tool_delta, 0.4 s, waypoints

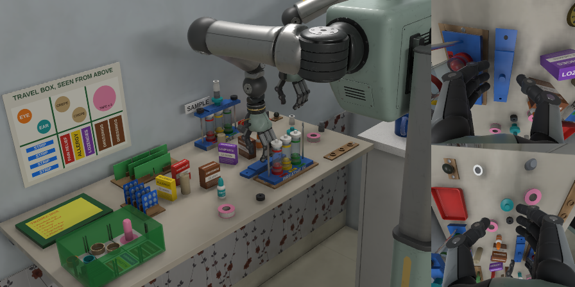R 231 719 1859, -1 100 0, 77 0 -64, 47, tips 0 -33 145, 23 31 146, 0 32 147, -23 31 147. L 93 795 1607, 3 100 -3, -71 4 70, 49, tips 0 34 145, 23 -32 147, 0 -33 146, -23 -32 146. Base. Camera 1759, -3 42 91, 100 6 0

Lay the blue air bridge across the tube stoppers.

R500500500500500500499t500500500i500500500m500500500r500500500 L490501513t500500500i500500500m500500500r500500500 B500500500
